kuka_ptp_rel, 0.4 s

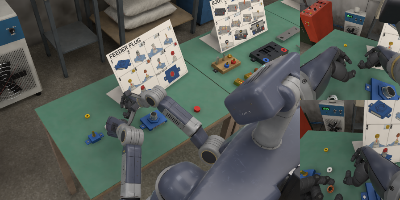R joints -32 42 15 70 -12 -64 47, 648 45 65, 17 48 -86, 94 -33 0, 19, tips 17 23 106, 17 71 107, 6 44 74, -10 40 66, -22 39 60. L joints 38 32 -65 102 6 -63 87, 583 85 86, 40 -58 -71, -83 -56 -1, 11, tips 15 -28 123, 15 -65 125, 6 -43 74, -10 -40 65, -21 -39 59. Torso joints 528. Base. Camera -155 479 1051, 57 -42 -71, -59 -81 0

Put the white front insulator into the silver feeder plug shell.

R: PTP_REL {A1 -3.40, A2 1.89, A3 -1.34, A4 -8.09, A5 -4.35, A6 5.40, A7 7.13}
R: GRIP(19.2)
L: PTP_REL {A1 8.05, A2 -0.31, A3 1.02, A4 -0.59, A5 5.49, A6 2.46, A7 -6.60}
L: GRIP(7.1)
L: SET_thumb({thumb_x -0.3, thumb_y -1.7, thumb_z 0.2})
L: SET_index({index_x 0.2, index_y 1.2, index_z 0.0})
